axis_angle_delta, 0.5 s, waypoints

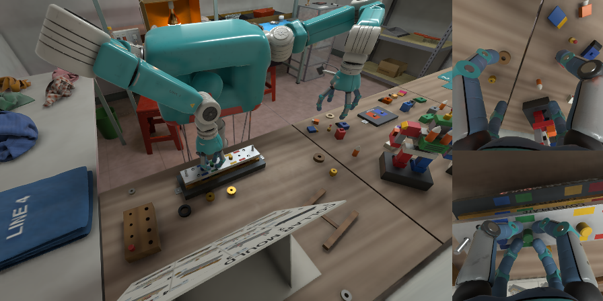R 325 -76 72, 1 0 -100, 69 72 0, 22, tips 0 -17 123, 17 0 123, 0 18 122, -18 0 123. L 309 379 185, -1 0 -100, -96 28 1, 94, tips 0 54 123, 54 0 123, 0 -54 123, -54 0 123. Base. Camera 803 -151 576, -71 19 -68, 29 96 -3

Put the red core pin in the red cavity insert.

right position: 0.1 -0.2 1.5; gripper: 1.4; thumb: 0.0 0.4 -0.4; index: -1.1 0.0 -0.6; middle: 0.0 -1.1 -0.6; ring: 1.0 0.0 -0.6
left position: 0.0 0.0 0.0; gripper: 9.4; index: 0.0 0.0 0.0; middle: 0.0 0.0 0.0; ring: 0.0 0.0 0.0
base: 0.0 0.0 0.0
